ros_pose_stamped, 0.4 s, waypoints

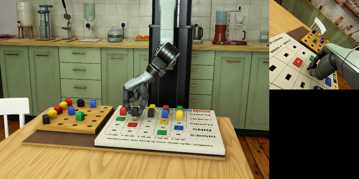R 628 -37 78, 0 -1 -100, 6 -100 1, 10, tips 19 36 149, 21 74 150, 8 54 76, -13 51 68. Camera 1775 248 463, -94 -23 -25, -24 97 1
pose: {position: {x: 0.6282, y: -0.0373, z: 0.0776}, orientation: {x: 1.000, y: 0.030, z: 0.002, w: 0.004}}
gripper: {position: 0.0095}
thumb: {thumb_x: 0.0191, thumb_y: 0.0356, thumb_z: 0.1485}
index: {index_x: 0.0208, index_y: 0.0743, index_z: 0.1504}
middle: {middle_x: 0.0082, middle_y: 0.0541, middle_z: 0.0761}
ring: {ring_x: -0.0134, ring_y: 0.0514, ring_z: 0.0675}

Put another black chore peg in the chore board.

pose: {position: {x: 0.6276, y: -0.0378, z: 0.0728}, orientation: {x: 1.000, y: 0.030, z: 0.002, w: 0.004}}
gripper: {position: 0.0000}
thumb: {thumb_x: 0.0212, thumb_y: 0.0511, thumb_z: 0.1444}
index: {index_x: 0.0230, index_y: 0.0592, index_z: 0.1459}
middle: {middle_x: 0.0082, middle_y: 0.0533, middle_z: 0.0766}
ring: {ring_x: -0.0133, ring_y: 0.0506, ring_z: 0.0681}
